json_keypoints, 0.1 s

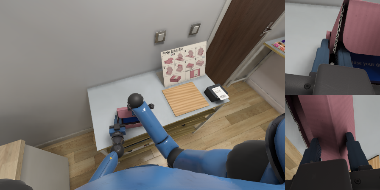R 484 -20 156, 28 1 -96, 96 0 28, 46. L 474 101 101, 97 -2 -23, -2 -100 -2, 16. Base. Head -8 56. Camera 101 -10 887, 56 -8 -83, -14 -99 0
{"right": {"points": [450.9, -21.3, 271.7, 452.5, -20.5, 147.3, 515.9, -20.4, 165.6]}, "left": {"points": [357.5, 102.5, 129.3, 473.8, 82.6, 101.0, 474.6, 118.6, 101.7]}, "base": [0.0, 0.0, 0.000], "head": [-0.141, 0.970]}

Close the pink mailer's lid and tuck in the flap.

{"right": {"points": [448.5, -20.8, 270.4, 450.6, -20.1, 146.1, 513.2, -20.1, 164.3]}, "left": {"points": [333.7, 103.6, 135.8, 449.8, 80.4, 107.1, 450.9, 121.4, 107.8]}, "base": [0.0, 0.1, 0.000]}
